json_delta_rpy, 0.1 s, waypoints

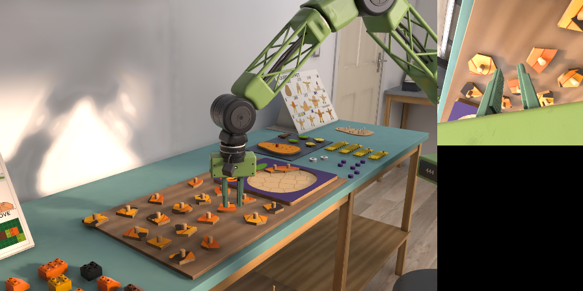R 961 91 50, -1 0 -100, 98 -19 -1, 25. Base. Camera 1290 1028 497, -29 -92 -28, -95 30 0

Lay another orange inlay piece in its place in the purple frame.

{"arm": {"position": {"x": 52.0, "y": 62.3, "z": -0.8}, "rotation": {"roll": 0.1, "pitch": -0.3, "yaw": 0.8}}, "base": {"forward": 0.0, "left": -0.1, "turn_left": 0.0}}
